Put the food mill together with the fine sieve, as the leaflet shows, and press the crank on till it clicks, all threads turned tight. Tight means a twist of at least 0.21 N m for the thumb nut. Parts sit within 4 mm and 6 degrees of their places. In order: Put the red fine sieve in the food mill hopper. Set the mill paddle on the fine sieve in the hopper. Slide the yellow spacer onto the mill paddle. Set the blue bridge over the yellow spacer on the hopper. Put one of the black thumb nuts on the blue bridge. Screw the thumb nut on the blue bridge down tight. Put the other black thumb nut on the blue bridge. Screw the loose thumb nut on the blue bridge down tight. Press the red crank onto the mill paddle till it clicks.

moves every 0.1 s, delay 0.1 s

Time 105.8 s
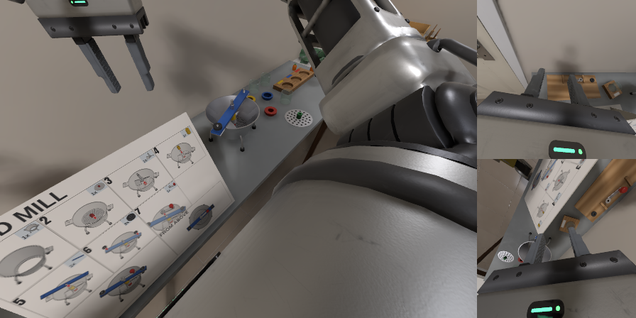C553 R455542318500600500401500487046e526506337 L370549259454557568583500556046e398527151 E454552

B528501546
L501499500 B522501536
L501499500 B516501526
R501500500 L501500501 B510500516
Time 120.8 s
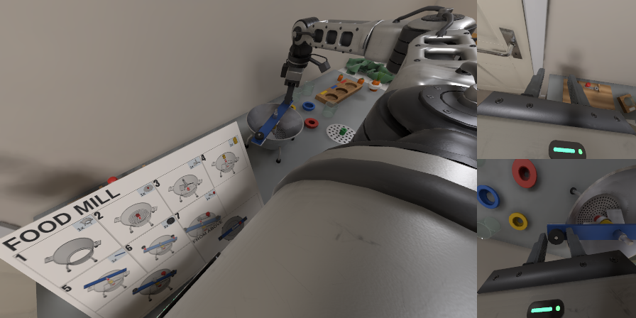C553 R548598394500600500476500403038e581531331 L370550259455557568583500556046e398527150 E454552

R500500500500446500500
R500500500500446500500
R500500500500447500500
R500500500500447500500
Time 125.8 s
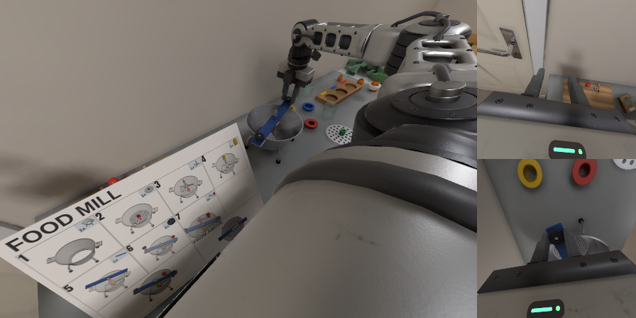C553 R548599395500600500558500418028e581533331 L370551259455557568583500556046e398528150 E454552

R499500499500554500500
R499500499500553501500
R499500500500553501500
R499500500500554500500e499497501
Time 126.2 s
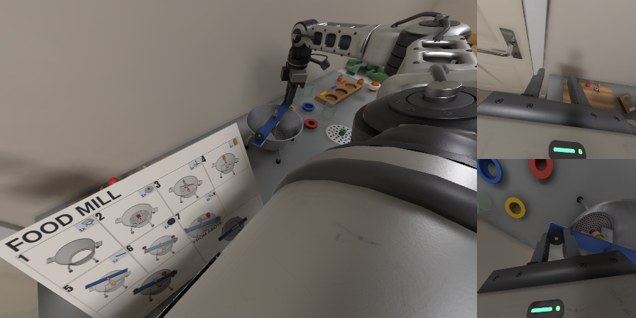C553 R548599394500600500481500402028e581533331 L370551259455557568583500556046e398528150 E454552

R499500500500551500500
R499500500500532500500
hold
hold
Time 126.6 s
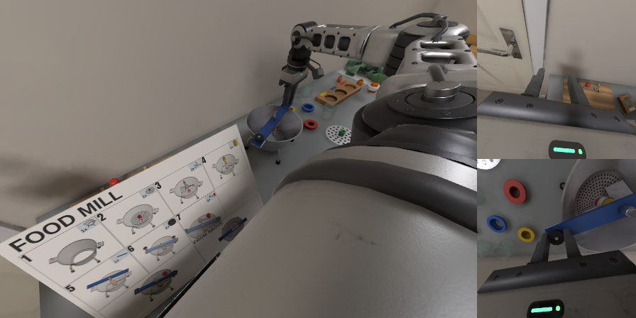C553 R548600394500600500431500428028e581533331 L370552259455557568583500556046e398528150 E454552

hold
R499500500500500500510
hold
hold
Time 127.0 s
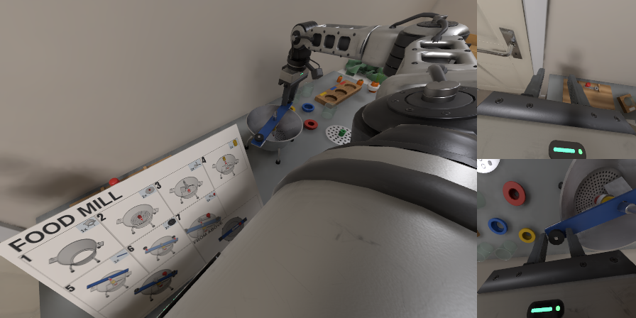C553 R548600394500600500430500429038e581533331 L370552259455557568583500556046e398528150 E454552

hold
R501500500500488500500
R501500500500466500500
R500500500500451500500
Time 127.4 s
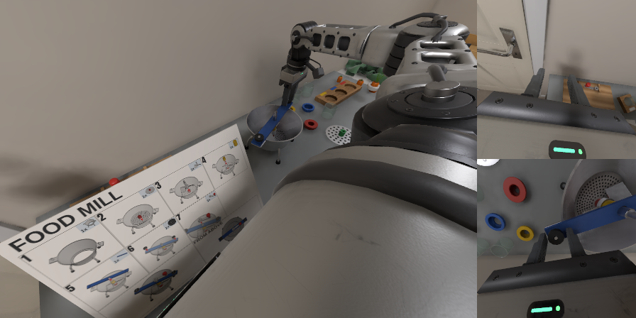C553 R548600394500600500440500420038e581533331 L370552259455557568583500556046e398528150 E454552

R500500500500447500500
R500500500500447500500
R500500500500446500500
R500500500500446500500
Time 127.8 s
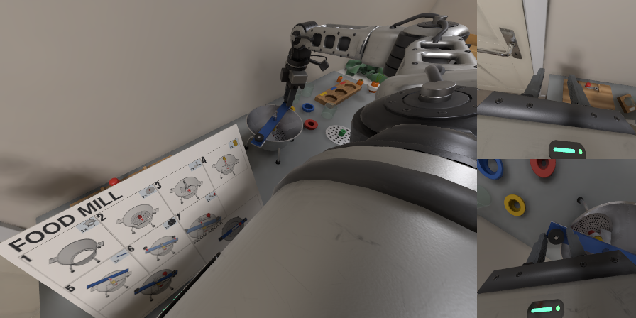C553 R548600394500600500525500403038e581533331 L370552259455557568583500556046e398528150 E454552

R500500500500446500500
R500500500500446500500
R500500500500446500500
R500500500500446500500
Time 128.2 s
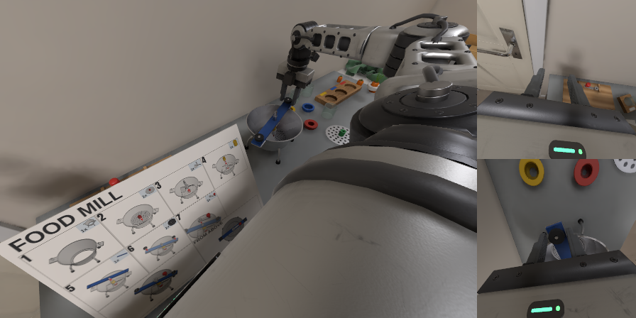C553 R548600394500600500588500452038e581534331 L370552259455557568583500556046e398528150 E454552

R500500500500447500500
R500500500500447500500
R500500500500446500500
R500500500500446500500
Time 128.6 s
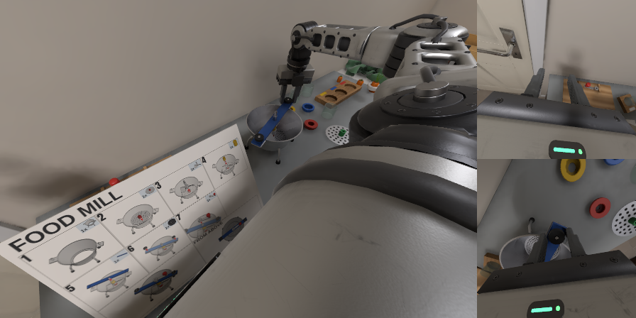C553 R548600394500600500598500520038e581534331 L370552259455557568583500556046e398528150 E454552

R500500500500446500500
R500500500500446500500
R500500500500446500500
R500500500500446500500
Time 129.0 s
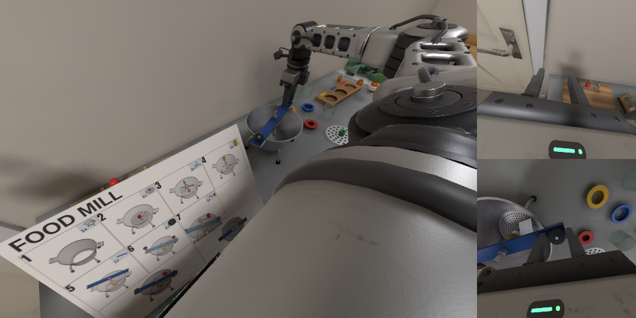C553 R548600394500600500544500590038e581534331 L370552259455557568583500556046e398528150 E454552

R500500500500447500500
R500500500500447500500
R500500500500446500500
R500500500500446500500
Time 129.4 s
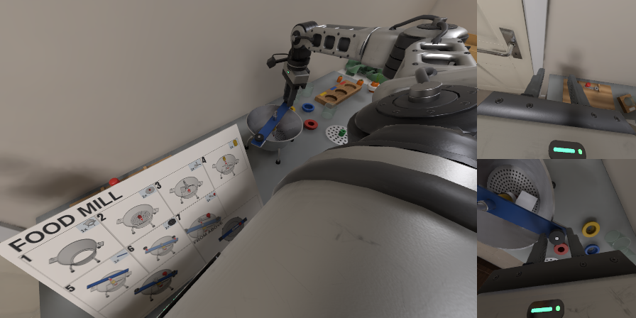C553 R548600394500600500465500594038e581534331 L370552259455557568583500556046e398528150 E454552

R500500500500446500500
R500500500500458500500
R500500500500480500500
hold
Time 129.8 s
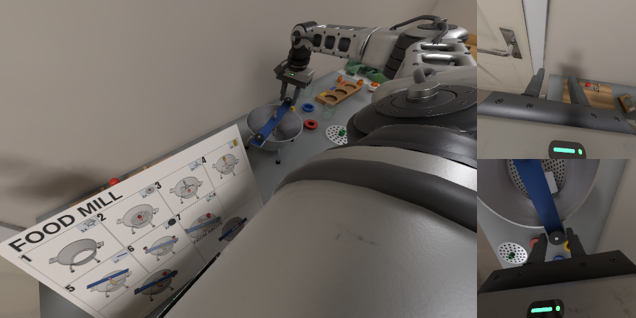C553 R548600394500600500419500559038e581534331 L370552259455557568583500556046e398528150 E454552

hold
R500500500500500500480
hold
hold
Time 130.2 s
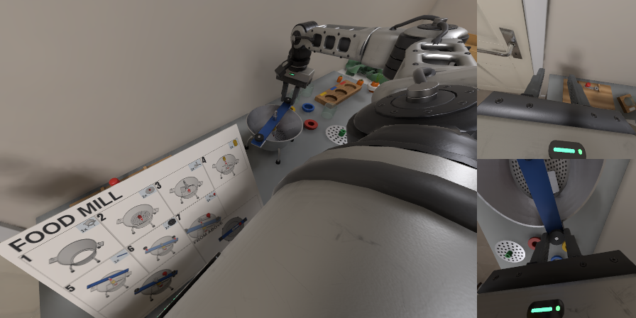C553 R548600394500600500419500559028e581534331 L370552259455557568583500556046e398528150 E454552

hold
R500500500500504500500
R500500500500523500500
R500500500500543500500
R500500500500552500500
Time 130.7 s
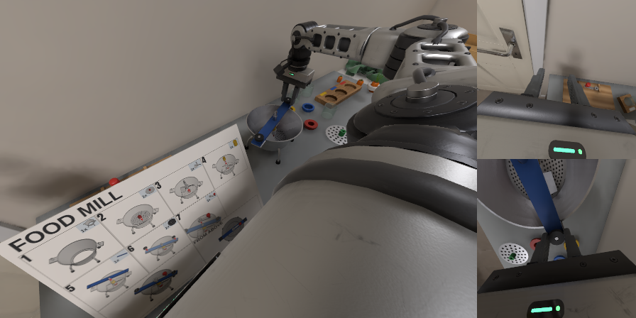C553 R548600394500600500429500570028e581534331 L370552259455557568583500556046e398528150 E454552

R500500500500553500500
R500500500500554500500
R500500500500554500500
R500500500500554500500
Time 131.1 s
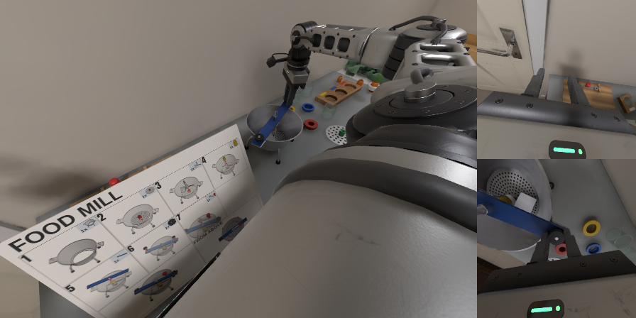C553 R548600394500600500500500600028e581534331 L370552259455557568583500556046e398528150 E454552

R500500499500554500500
R500500499500554500500
R500500499500553500500
R500500499500553500500
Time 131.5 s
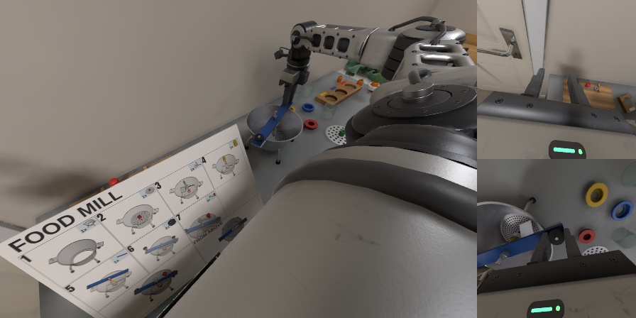C553 R548600394500600500572500569028e581535331 L370552259455557568583500556046e398528150 E454552

R500500499500554500500
R500500499500554500500
R500500499500554500500
R500500499500554500500
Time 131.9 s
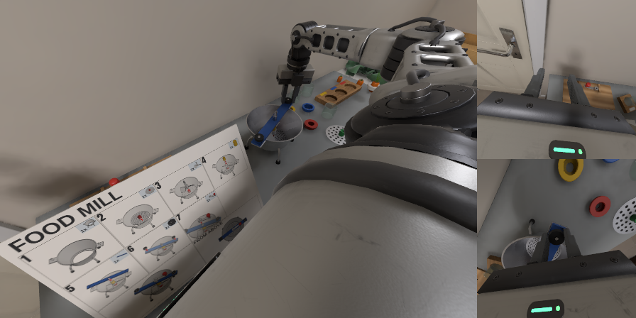C553 R548600395500600500600500496028e581535331 L370552259455557568583500556046e398528150 E454552

R499500499500554500500
R499500499500554500500
R499500499500553500500
R499500499500553500500
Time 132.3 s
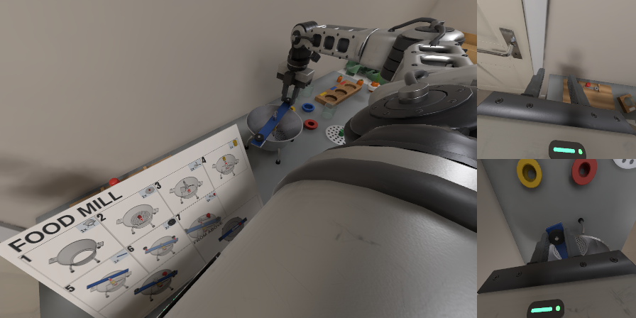C553 R548600395500600500565500424028e581535331 L370552259455557568583500556046e398528150 E454552

R499500499500554500500
R499500499500554500500
R499500500500554500500
R499500500500554500500
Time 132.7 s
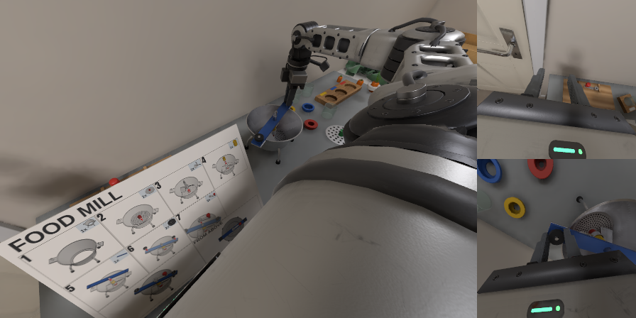C553 R548600394500600499481499402028e581535331 L370552259455557568583500556046e398528150 E454552

R499500500500550499500
R499500500500531499500
R499500500501511500500
hold
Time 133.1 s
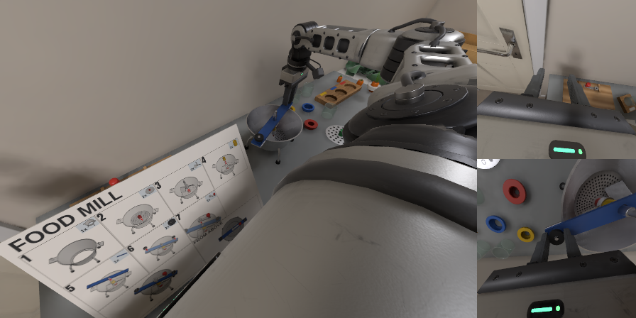C553 R548600394500600499431500428028e581535331 L370552259455557568583500556046e398528150 E454552

hold
R499500500500500500510
hold
R500500501501496499500
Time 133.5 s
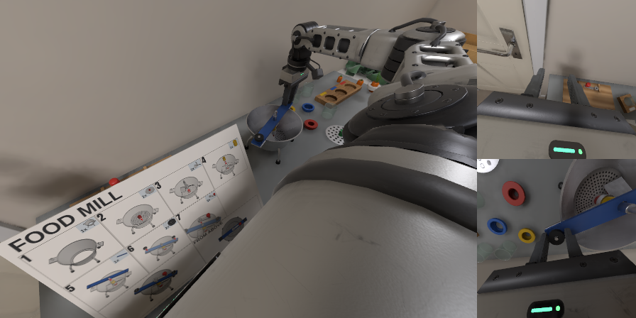C553 R548600394500600499430499429038e581535331 L370552259455557568583500556046e398528150 E454552

R501500501501477500500
R501500500500457500500
R501500500500448500500
R500501500500447500500
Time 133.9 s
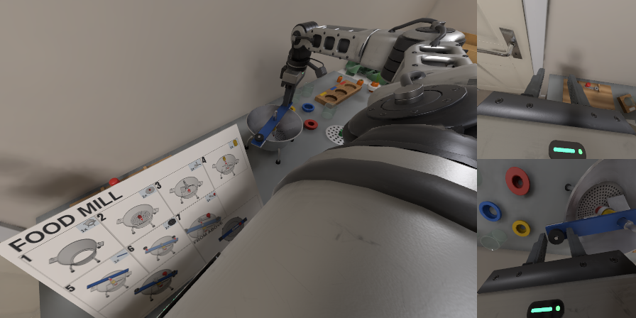C553 R548600394500600500457500410038e581535331 L370552259455557568583500556046e398528150 E454552

R500500500500447500500
R500500500500446500500
R500500500500446500500
R500500500500446500500
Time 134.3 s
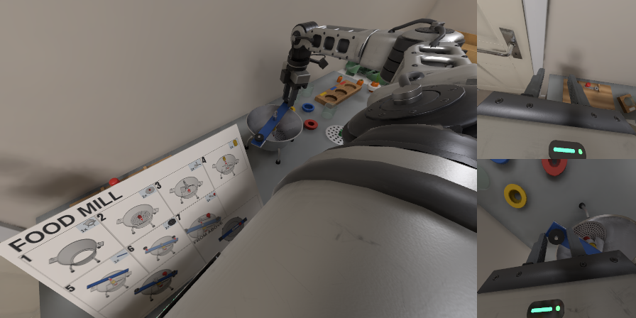C553 R548600394500600500535500406038e581535331 L370552259455557568583500556046e398528150 E454552

R500500500500446500500
R500500500500446500500
R500500500500447500500
R500500500500447500500
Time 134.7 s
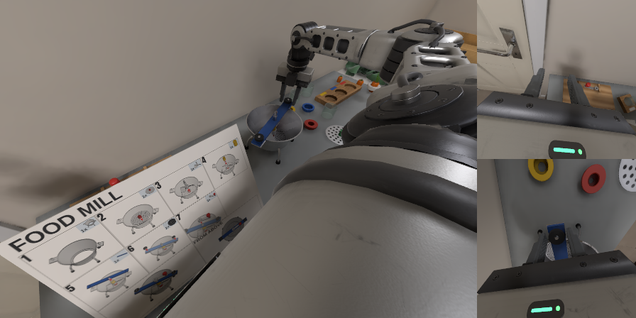C553 R548600394500600500592500461038e581536331 L370552259455557568583500556046e398528150 E454552

R500500500500446500500
R500500500500446500500
R500500500500446501500
R500500500500446501500
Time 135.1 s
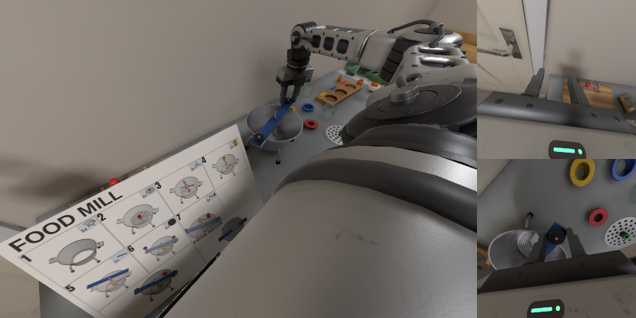C553 R548601394501600500592500539038e581536331 L370552259455557568583500556046e398528150 E454552

R500500500500447500500
R500500500500447500500
R500500500500446500500
R500500500500446500500
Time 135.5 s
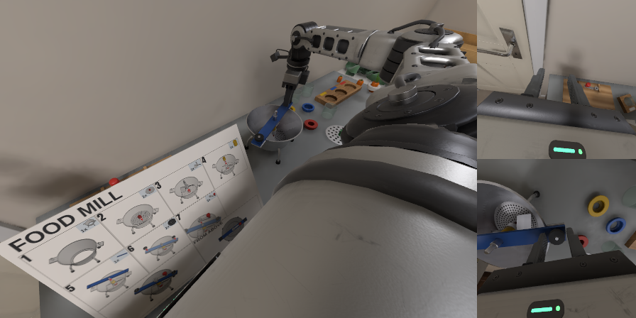C553 R548601394500600500535500594038e581536331 L370552259455557568583500556046e398528150 E454552

R500500500500446500500
R500500500500446500500
R500500500500446500500
R500500500500450500500
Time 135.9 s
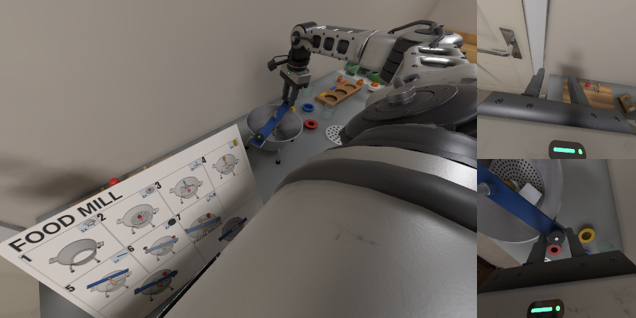C553 R548601394500600500456500590038e581536331 L370552259455557568583500556046e398528150 E454552

R500500500500469500500
R500500500500489500500
hold
hold
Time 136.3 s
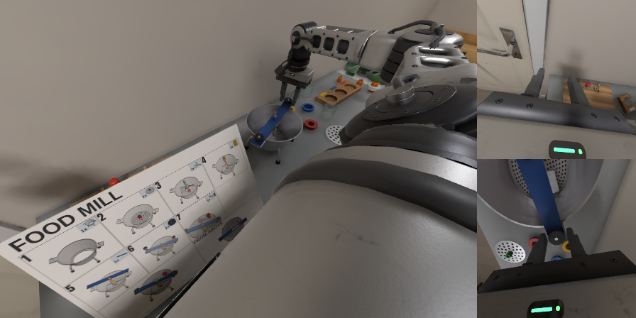C553 R548601394500600500419500559038e581536331 L370552259455557568583500556046e398528150 E454552

R500500500500500500479
hold
hold
hold
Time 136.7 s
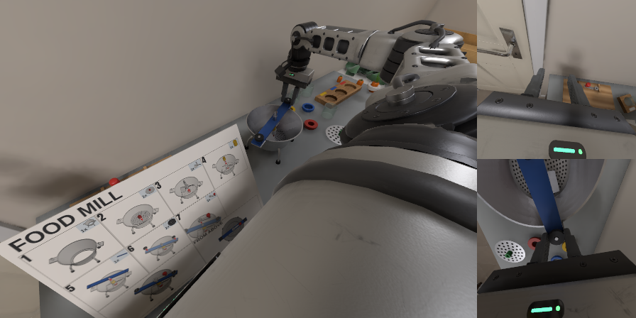C553 R548601394500600500419500559028e581536331 L370552259455557568583500556046e398528150 E454552

R500500500500504500500
R500500500500524500500
R500500500500544500500
R500500500500553500500
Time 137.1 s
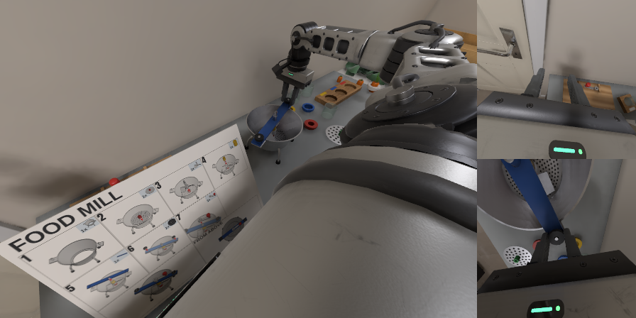C553 R548601394500600500436500577028e581536331 L370552259455557568583500556046e398528150 E454552

R500500500500555500500
R500500500500555500500
R500500500500555500500
R500500500500555500500
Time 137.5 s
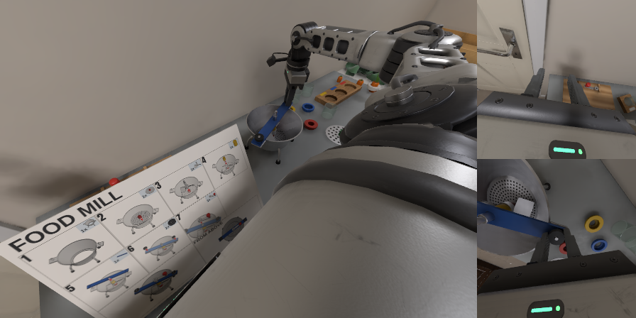C553 R548601394500600500523500597028e581536331 L370552259455557568583500556046e398528150 E454552

R500500500500555500500
R500500499500556500500e501496501
R500500499500556500500
R500500499500555500500
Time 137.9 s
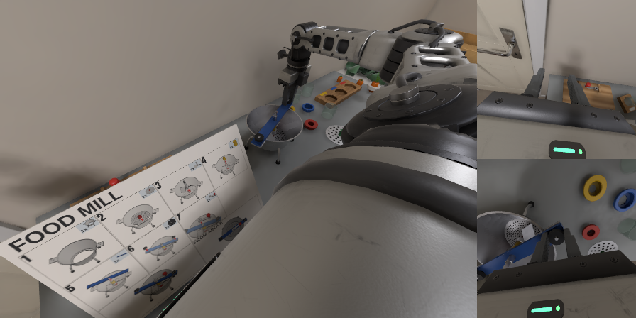C553 R548601394500600500582500557028e581536331 L370552259455557568583500556046e398528150 E454552

R500500499500555500500
R500500499500555500500
R500500499500555500500
R500500499500555500500
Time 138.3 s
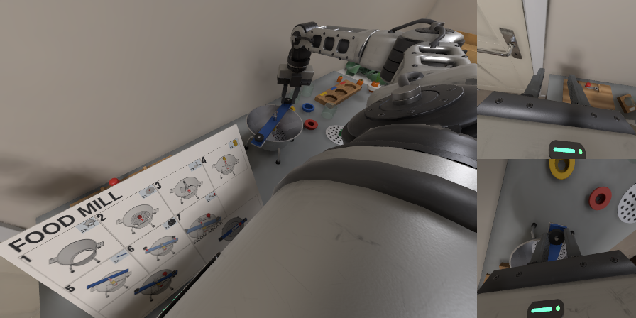C553 R548601394500600500598500479028e581535331 L370552259455557568583500556046e398528150 E454552

R500500499500555500500
R500500499500555500500
R499500499500554500500
R499500499500548500500
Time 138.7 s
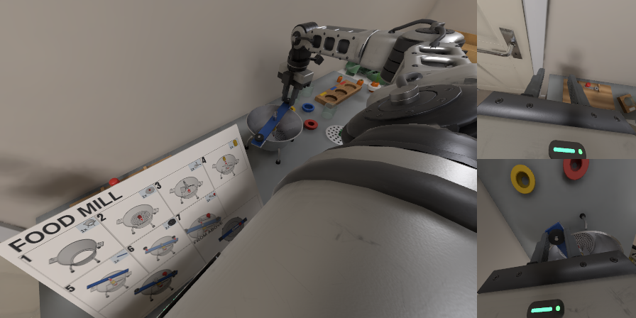C553 R548601394500600500550500414028e581535331 L370552259455557568583500556046e398528150 E454552

R499500499500540500500
R499500499500532500500
R499500500500526500500
R499500500500520500500
